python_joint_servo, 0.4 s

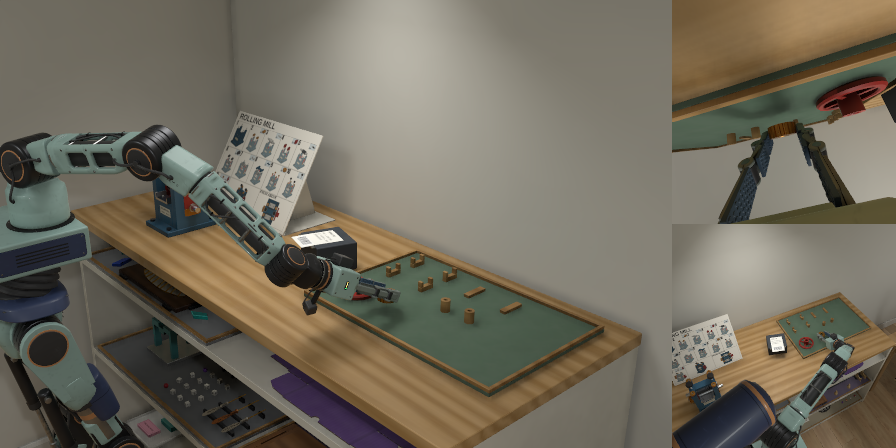R joints 69 75 11 59 78 44 55, 565 -587 58, 89 -7 -45, 7 100 -2, 41. Torso joints 420. Base. Camera -516 -1747 830, 59 72 -36, 77 -63 -1
arm.servo_j([1.203, 1.303, 0.199, 1.028, 1.368, 0.768, 0.955])
arm.gripper.move(0.041)
torso.move(0.420)
base.move(0.000, 0.000, 0.000)

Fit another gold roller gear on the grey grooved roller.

arm.servo_j([1.176, 0.949, 0.256, 1.504, 1.511, 0.573, 0.660])
arm.gripper.move(0.031)
